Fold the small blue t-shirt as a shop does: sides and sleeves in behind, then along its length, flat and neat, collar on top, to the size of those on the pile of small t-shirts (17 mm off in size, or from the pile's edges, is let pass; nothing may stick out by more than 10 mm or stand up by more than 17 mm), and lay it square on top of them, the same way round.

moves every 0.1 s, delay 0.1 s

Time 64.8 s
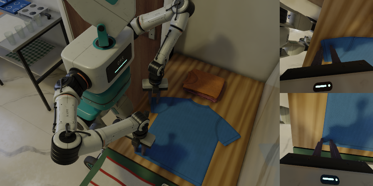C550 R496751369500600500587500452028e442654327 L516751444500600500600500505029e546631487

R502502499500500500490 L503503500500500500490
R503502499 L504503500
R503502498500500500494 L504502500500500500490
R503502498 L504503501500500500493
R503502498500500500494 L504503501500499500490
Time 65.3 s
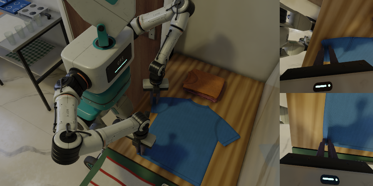C550 R497752369500600500587500452012e442655327 L517751443500600500600500505019e547631488

R504503497500500500494 L505503501500500500494
R504503497 L505503501
R503503498
hold
R501503499500500500490
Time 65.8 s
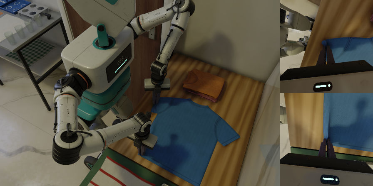C550 R499752368500600500587500452005e443655327 L519751444500600499600500505005e547632490

hold
hold
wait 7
L502501500e502503501
R501502499 L503499500e504506504
R501501499 L503497499e505506507
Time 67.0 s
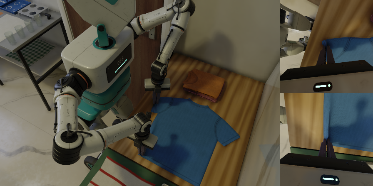C550 R499752368500600500588500452004e443655327 L519751444500600500600500505005e548632490

R501500499 L503495499e504505507
R501499499 L503493498e502501507
R502499499 L504491498
R502498499 L504489497
R502497499 L505489496
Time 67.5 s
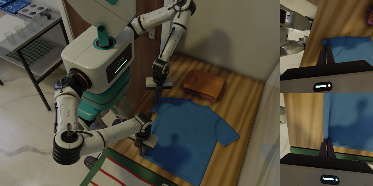C550 R500751367500600500587500452004e443655327 L521748443500600500600500505005e549633494

R502496499501500502500 L507488496501502501500
R502496499502500503500 L508487496501506502500
R503496499502500504500 L509486495501508502500
R503496498502500504500 L510487495501508502500
R503496498502500504500 L511487493501508502500
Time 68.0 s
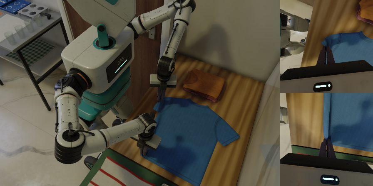C550 R501749367496600502587505452004e444654328 L525740440497600501600503496005e550633499

R503497498502500504500 L512487493502508502500
R504497498502500504500 L513488493502508502500
R504497498502500504500 L513490493501508502500
R504497498502500504500 L513490493501508502500
R504497498502500504500 L514491492501508501500e500501496
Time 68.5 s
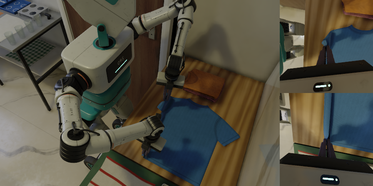C550 R503747366489599506587513452004e448654329 L531734437494600504598507482005e551635500

R504497497502500504500 L514492491501508501500e500501495
R504497497503500504500 L515493492501508502500e502504495
R504498498503500504500 L515495492501508502500
R504499498502500504500 L515496492501508502500
R505499497502500504500 L515496491501508502500
